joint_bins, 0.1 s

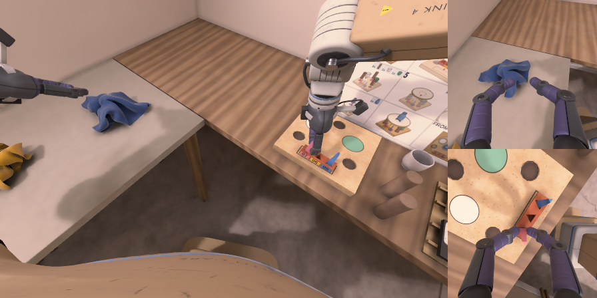R joints 117 -3 -131 79 -68 31 -14, 432 -168 65, -3 -22 -97, -100 1 3, 10, tips 0 -13 146, 0 14 147. L joints 141 100 -110 136 -73 -8 -153, 393 433 191, 73 -13 -67, -17 -98 0, 25, tips 0 21 146, 0 -21 146. Torso joints 442. Base. Camera 96 16 480, 55 10 -83, 18 -98 0

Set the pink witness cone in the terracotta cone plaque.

127 128 128 128 128 127 128 0 128 128 128 128 128 128 128 128 128 128 128 128 128 52 128 128 128 128 128 128 128 128 128 128
